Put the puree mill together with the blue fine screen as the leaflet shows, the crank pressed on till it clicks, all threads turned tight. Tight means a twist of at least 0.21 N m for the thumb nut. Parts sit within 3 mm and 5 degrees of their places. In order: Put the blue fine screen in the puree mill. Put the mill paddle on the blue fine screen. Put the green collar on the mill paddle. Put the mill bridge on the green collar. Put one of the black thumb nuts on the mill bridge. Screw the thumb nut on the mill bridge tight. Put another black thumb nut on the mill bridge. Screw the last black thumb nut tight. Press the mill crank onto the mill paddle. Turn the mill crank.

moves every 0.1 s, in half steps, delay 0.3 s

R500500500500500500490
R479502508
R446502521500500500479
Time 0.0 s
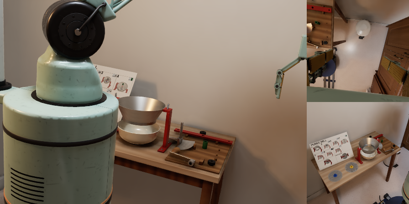C516 R648570553500600500594500465176e565409519

R412502538
R391500545500500500468
R383502547
R381504548499500503460
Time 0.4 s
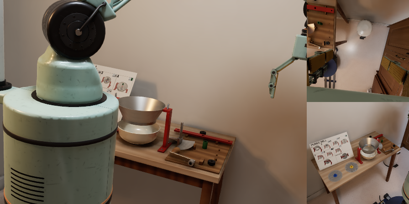C516 R641571555500600500593500464176e562407521

R379506549499500503468
R379506549500500504471
R379504549
R382506550500498504489
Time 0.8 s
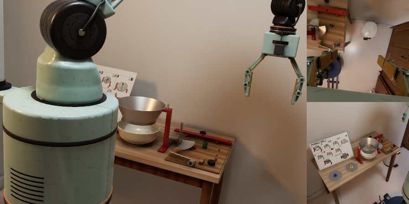C516 R617571565502600500593498464145e550398527

R380508551
R379508549502500504488
R379508549
R381508548501500506488
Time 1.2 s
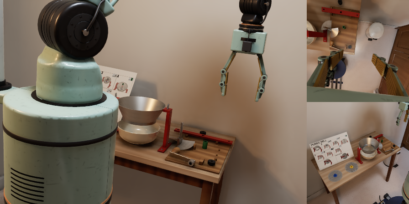C516 R592573576502600499594498465112e537392535

R382510550501500506500
R381512548501500506487
R382512550
R382512550502500504488
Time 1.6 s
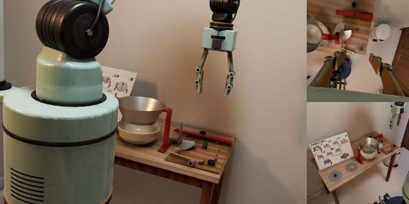C516 R567574586502600499593498464091e524388543

R381512548
R379512549503498505488
R380514551
R380514551501500506487
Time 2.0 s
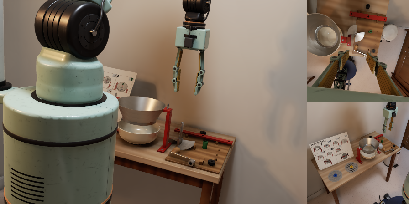C516 R542577596502600499593498464070e511387552

R380516551
R382516550502500504492
R382518550
R379518549
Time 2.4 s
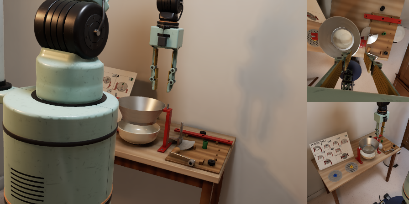C516 R517580606502600499593498464049e496387562

R380520551
R382522550
R381522548
R379524549
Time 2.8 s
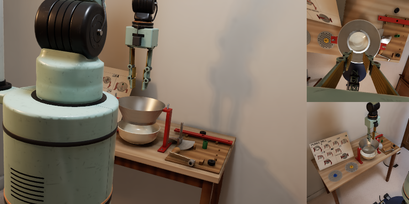C516 R492583616503600499593497464042e480390571

R380526551
R382528550
R382530550
R382530550
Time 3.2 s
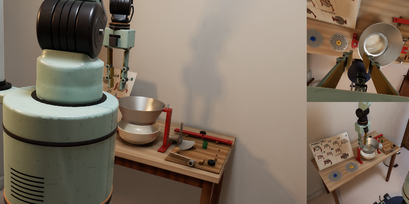C516 R467588626503600499593497464042e463394580

R382534550
R385536551
R384542549
R385544548503500505500
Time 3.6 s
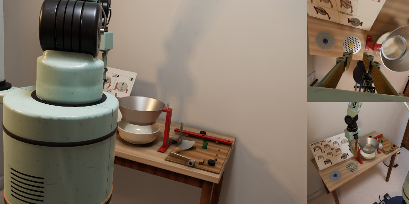C516 R443594636502600499593497464042e446401588

R387550547
R389556546
R394566546
R401574543
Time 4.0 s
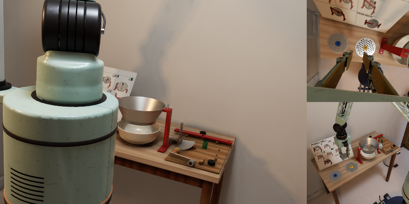C516 R419603646502600499593497464042e430411595

R415582536
R431588531
R455582522
R477566511
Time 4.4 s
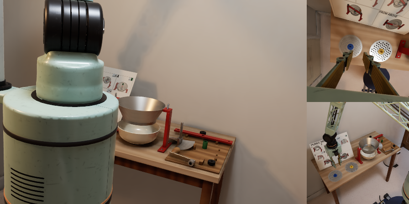C516 R398617655502600498593497464042e414425603

R493540503
R499516503
hold
hold
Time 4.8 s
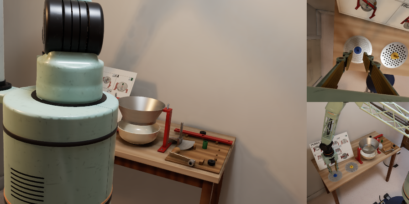C516 R389632658502600498593498464042e405440610

R501504502
R502520504
R504540505
R504554503
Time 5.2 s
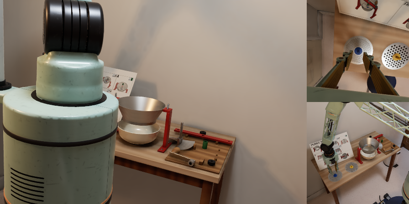C516 R389633658500600500593500464042e406441611

R503552501
R502536499
R500522500
R500508500
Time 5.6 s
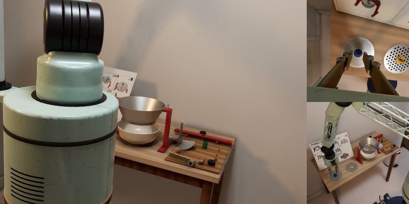C516 R390641659500600499593499464042e405447614

hold
hold
R500500500500500500460
R500500500500500500460
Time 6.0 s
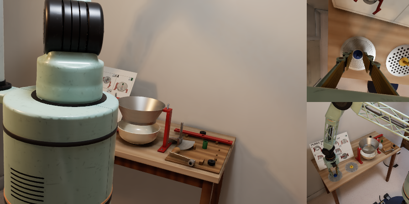C516 R390645659500600500593500464042e405452616

R500500500500500500460
R500500500500500500461
hold
hold
hold
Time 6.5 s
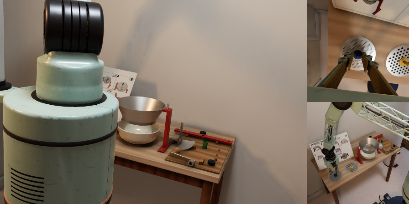C516 R390645659500600500593500464026e405452616

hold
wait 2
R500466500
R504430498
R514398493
